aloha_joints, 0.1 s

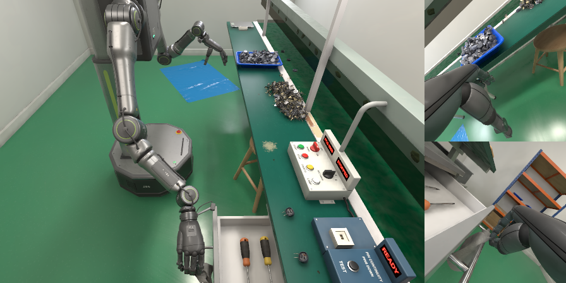R joints 1 44 46 -31 -44 102, 362 -940 538, 0 -48 -88, 18 -86 47, 0, tips 20 52 147, 24 67 148, 2 58 149, -15 57 145, -33 60 130. L joints -1 21 138 16 -98 15, 455 321 745, 0 0 -100, -100 0 0, 114, tips 18 13 147, 25 -124 148, 5 -125 149, -15 -125 145, -33 -123 122. Torso joints 640. Camera 396 -1269 1411, 2 75 -66, 100 -2 1
[-0.016, 0.358, 2.414, 0.288, -1.712, 0.264, 1.00, 0.018, 0.013, 0.147, 0.025, -0.124, 0.148, 0.005, -0.125, 0.149, -0.015, -0.125, 0.145, -0.033, -0.123, 0.122, 0.015, 0.775, 0.799, -0.536, -0.770, 1.785, 0.00, 0.020, 0.052, 0.147, 0.024, 0.067, 0.148, 0.002, 0.058, 0.149, -0.015, 0.057, 0.145, -0.033, 0.060, 0.130, 0.640]

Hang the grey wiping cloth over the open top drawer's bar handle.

[-0.016, 0.358, 2.413, 0.287, -1.711, 0.263, 1.00, 0.018, 0.013, 0.147, 0.025, -0.124, 0.148, 0.005, -0.124, 0.149, -0.015, -0.125, 0.145, -0.033, -0.123, 0.122, 0.023, 0.756, 0.728, -0.598, -0.724, 1.850, 0.00, 0.023, 0.086, 0.128, 0.024, 0.049, 0.141, 0.006, 0.047, 0.143, -0.015, 0.058, 0.145, -0.033, 0.060, 0.130, 0.640]
